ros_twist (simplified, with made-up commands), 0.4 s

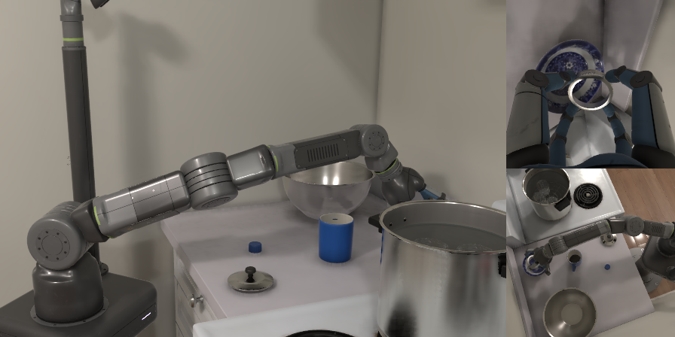R 682 474 86, 51 37 -77, 86 -19 48, 66, tips 0 -41 146, 41 0 146, 0 41 146, -41 0 146. Camera 902 -965 603, -40 87 -27, 91 42 0

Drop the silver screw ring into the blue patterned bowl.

twist: {linear: {x: 0.006, y: 0.004, z: -0.017}, angular: {x: 0.00, y: 0.00, z: 0.00}}
gripper: {position: 0.051}
thumb: {thumb_x: 0.000, thumb_y: 0.000, thumb_z: 0.000}
index: {index_x: 0.000, index_y: 0.000, index_z: 0.000}
middle: {middle_x: 0.000, middle_y: 0.000, middle_z: 0.000}
ring: {ring_x: 0.000, ring_y: 0.000, ring_z: 0.000}
